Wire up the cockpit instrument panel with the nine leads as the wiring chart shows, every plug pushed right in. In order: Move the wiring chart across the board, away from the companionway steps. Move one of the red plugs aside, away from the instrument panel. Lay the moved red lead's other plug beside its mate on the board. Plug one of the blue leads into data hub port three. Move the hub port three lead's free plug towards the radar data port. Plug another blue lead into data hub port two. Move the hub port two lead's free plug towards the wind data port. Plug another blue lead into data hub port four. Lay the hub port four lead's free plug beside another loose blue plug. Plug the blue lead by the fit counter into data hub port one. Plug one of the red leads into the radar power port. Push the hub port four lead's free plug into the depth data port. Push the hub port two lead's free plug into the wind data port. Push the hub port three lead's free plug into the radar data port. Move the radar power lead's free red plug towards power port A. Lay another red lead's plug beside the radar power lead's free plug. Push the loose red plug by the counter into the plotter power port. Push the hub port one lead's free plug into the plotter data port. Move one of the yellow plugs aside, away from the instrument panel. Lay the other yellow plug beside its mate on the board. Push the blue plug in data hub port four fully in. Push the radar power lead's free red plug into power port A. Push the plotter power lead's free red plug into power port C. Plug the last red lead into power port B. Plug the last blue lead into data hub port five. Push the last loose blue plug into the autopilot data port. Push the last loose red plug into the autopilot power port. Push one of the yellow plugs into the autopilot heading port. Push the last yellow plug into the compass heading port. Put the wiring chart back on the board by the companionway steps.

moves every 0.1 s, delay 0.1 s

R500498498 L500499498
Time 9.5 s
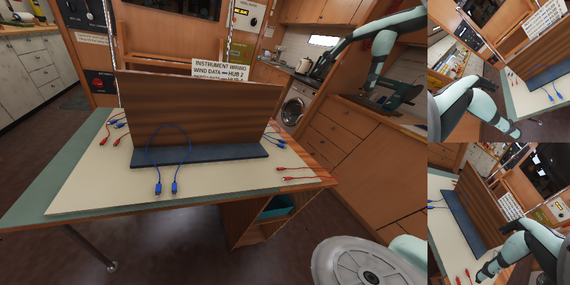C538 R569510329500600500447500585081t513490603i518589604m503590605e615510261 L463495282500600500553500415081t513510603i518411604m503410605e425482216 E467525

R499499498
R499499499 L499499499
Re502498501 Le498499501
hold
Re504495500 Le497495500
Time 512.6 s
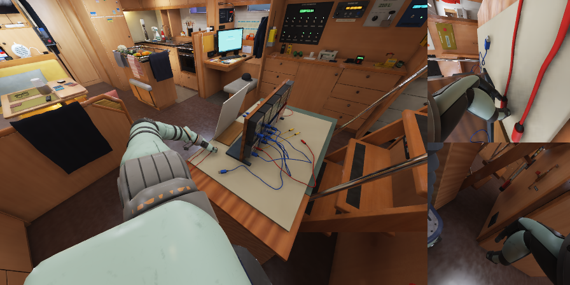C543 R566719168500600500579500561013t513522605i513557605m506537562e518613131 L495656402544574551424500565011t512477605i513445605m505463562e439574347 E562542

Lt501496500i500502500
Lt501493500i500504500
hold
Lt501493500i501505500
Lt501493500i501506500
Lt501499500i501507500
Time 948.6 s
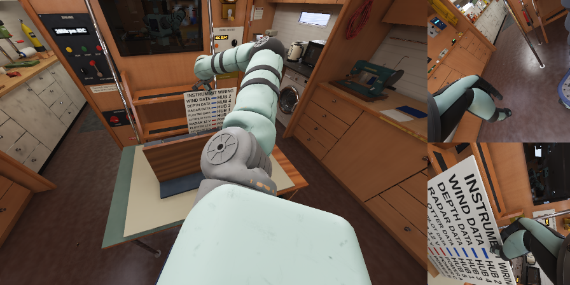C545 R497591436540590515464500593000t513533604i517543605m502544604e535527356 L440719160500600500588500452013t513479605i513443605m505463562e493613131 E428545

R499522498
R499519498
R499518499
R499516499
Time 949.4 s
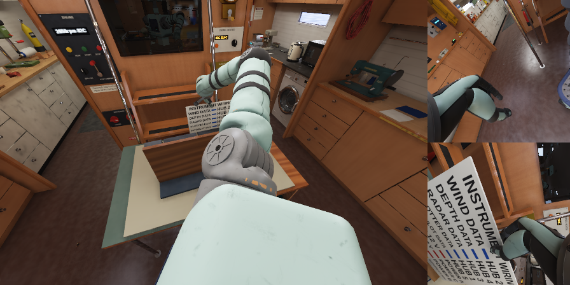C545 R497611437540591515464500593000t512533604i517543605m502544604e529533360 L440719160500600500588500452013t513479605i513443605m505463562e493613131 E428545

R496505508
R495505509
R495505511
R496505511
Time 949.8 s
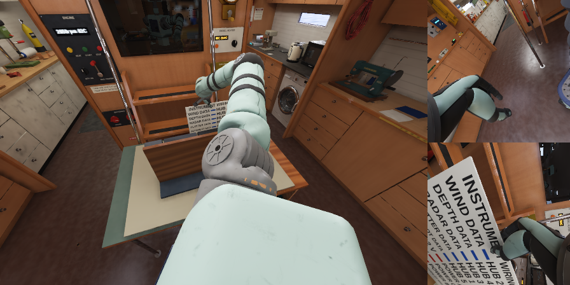C545 R495613441540591515465500594000t511534603i517543605m502544604e525537362 L440719161500600500588500452013t513478605i513443605m505463562e494613132 E428545

R497505509
R498504506t502532481
R498503503
R499503501
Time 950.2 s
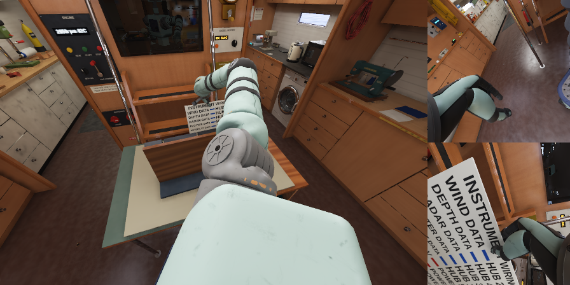C545 R494614445540591515465500594000t511534603i517543605m502545605e522540363 L440719161500600500588500452013t513479605i513443605m505463562e494613132 E428545

hold
hold
R499503500
hold
Rm503486492
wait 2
R499501500
R499500500t502525487i498479488m502488493
R500500500t500509497i500492497m501496498
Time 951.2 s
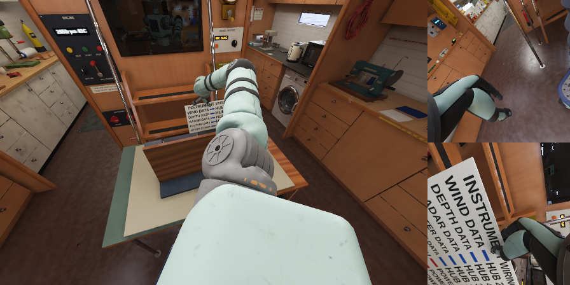C545 R494614446540591515465500594000t511534603i517543605m502545605e521541363 L440719161500600500588500452013t513479605i513443605m505463562e494613132 E428545

Rt500499500i500501500m499500500
Rt499499500m496501500
Rt500498500i499502500m498502500
Ri499502499m499502499
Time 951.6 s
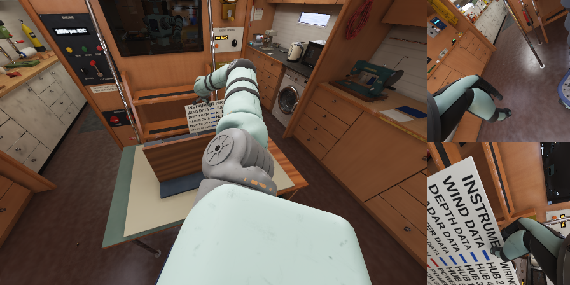C545 R494614446540591515465500594001t510532604i518545606m502546605e521540363 L440719161500600500588500452013t513479605i513443605m505463562e494613131 E428545

Rt501495500i500507500m499505500
Rt501489500i500514499m500511500
Rt501488500i500515499m501512500
Rt501491501i500509500m502509500
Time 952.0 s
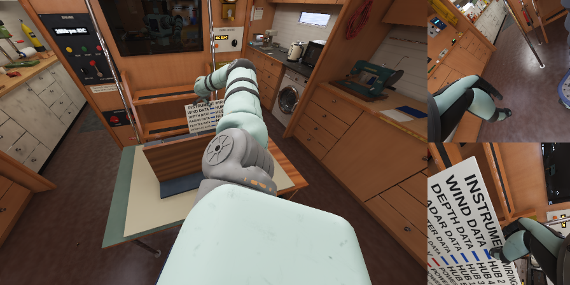C545 R494615446539591515464500593012t511527604i517552605m501552605e521541363 L440719160500600500588500452013t513479605i513443605m505463562e494613131 E428545

hold
R499498499
hold
Rt501500500
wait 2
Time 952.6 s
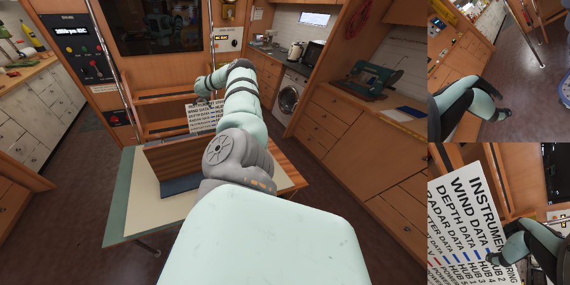C545 R494615446539591515464500593030t513518605i517561605m503561605e521540363 L440719160500600500588500452013t513478605i513443605m505463562e494613131 E428545

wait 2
R499496500
R499493501
R498491503
R497488504
R497483504
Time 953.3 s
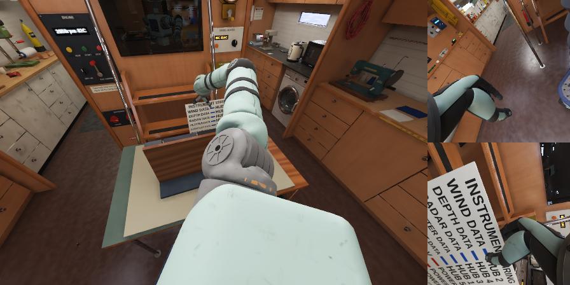C545 R493613447540591515464500593030t513518605i517561605m503561605e521540363 L440719160500600500588500452013t513479605i513443605m505463562e494613131 E428545

R498479505
R498476505
R498473503
R500467499
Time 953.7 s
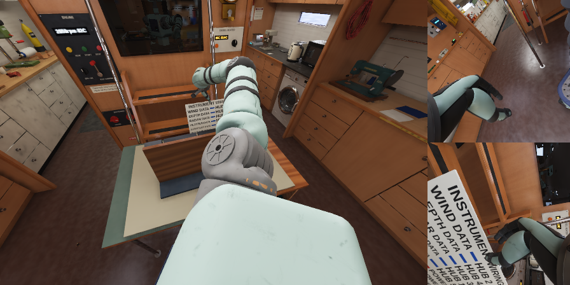C545 R492605449539591515464500593030t513518605i517561605m503561605e521539362 L440719160500600500588500452013t513479605i513443605m505463562e494613131 E428545

R501461495
R503462486
R505465476
R507471465
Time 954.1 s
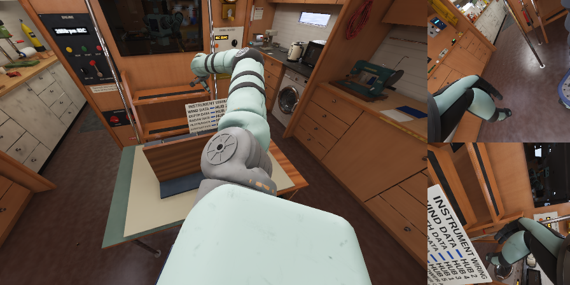C545 R493590447539591515464500593030t513518605i517561605m503561605e526532360 L440719160500600500588500452013t513479605i513443605m505463562e494613131 E428545

R509477457
R510480455e535485480
R509481456
R507485463
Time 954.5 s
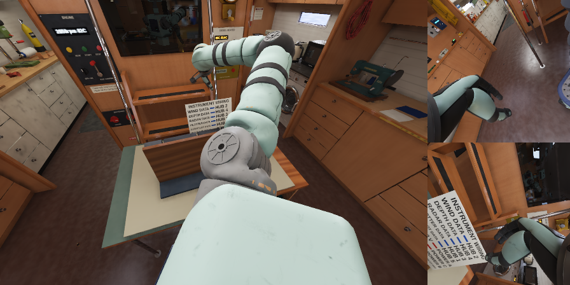C545 R497579430539590516464499593030t513518605i517561605m503561605e541524352 L440719160500600500588500452013t513479605i513443605m505463562e493613131 E428545

R505489474
R501494486
hold
hold
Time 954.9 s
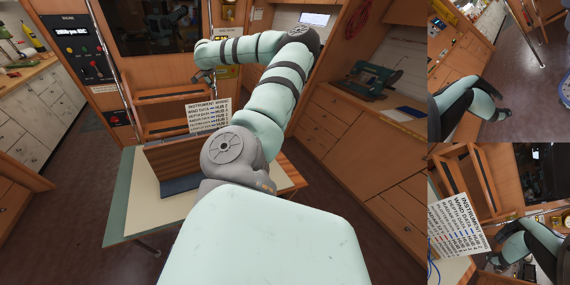C545 R499574419539591516464499593030t513518605i517561605m503561605e549521347 L440719161500600500588500452013t513479605i513443605m505463562e493614132 E428545

hold
hold
hold
hold
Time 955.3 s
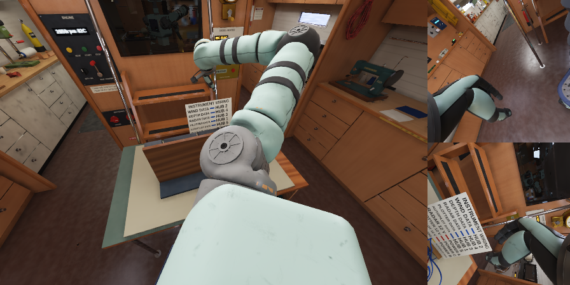C545 R499575418539591515464500593030t513518605i517561605m503561605e549521346 L440719160500600500588500452013t513479605i513443605m505463562e493614131 E428545

R499498499
hold
hold
hold
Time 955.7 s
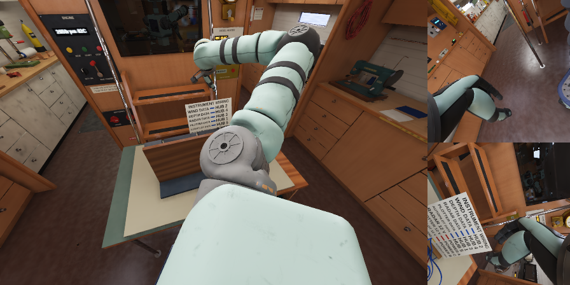C545 R499575419539591515464500593030t513518605i517561605m503561605e549521346 L440719161500600500588500452013t513479605i513443605m505463562e493614131 E428545

hold
hold
hold
hold
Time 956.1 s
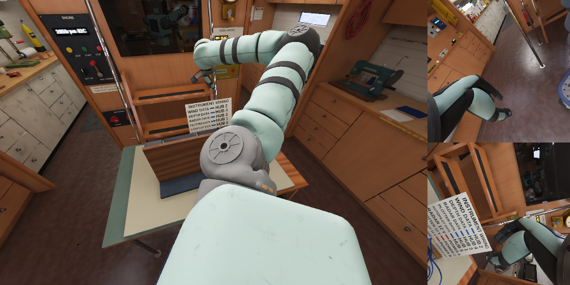C545 R499575419539591515464500593030t513518605i517561605m503561605e549521346 L440719160500600500588500452013t513478605i513443605m505463562e493614131 E428545

done
